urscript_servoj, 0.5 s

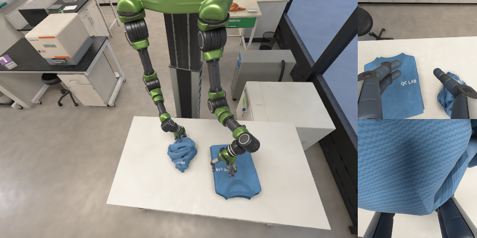R joints -40 5 75 41 -75 93, 357 99 817, 0 0 -100, 47 -88 0, 0, tips 0 -11 146, 12 6 147, -12 6 147. L joints 35 22 93 52 -109 72, 597 440 1083, 43 0 -91, 8 -100 4, 66, tips 0 42 145, 12 -41 146, -12 -41 146. Torso joints 764. Base. Camera 881 370 1960, -50 -25 -83, -34 94 -8
servoj([-0.6941, 0.0881, 1.3153, 0.7080, -1.3124, 1.6176]) # right
rq_move(254) # right
set_thumb([0.000, -0.011, 0.146]) # right
set_index([0.012, 0.006, 0.147]) # right
set_middle([-0.012, 0.006, 0.147]) # right
servoj([0.6067, 0.3910, 1.6163, 0.9017, -1.9074, 1.2521]) # left
rq_move(122) # left
set_thumb([0.000, 0.042, 0.145]) # left
set_index([0.012, -0.041, 0.146]) # left
set_middle([-0.012, -0.041, 0.146]) # left
set_torso([0.764])
set_base([0.000, 0.000, 0.0000])

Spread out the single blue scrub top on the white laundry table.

servoj([-0.6985, 0.0547, 1.4134, 0.6872, -1.3384, 1.6655]) # right
rq_move(255) # right
set_thumb([0.000, 0.021, 0.126]) # right
set_index([0.012, -0.019, 0.133]) # right
set_middle([-0.012, -0.019, 0.133]) # right
servoj([0.6067, 0.3902, 1.6184, 0.9020, -1.9081, 1.2530]) # left
rq_move(121) # left
set_index([0.012, -0.041, 0.147]) # left
set_middle([-0.012, -0.041, 0.147]) # left
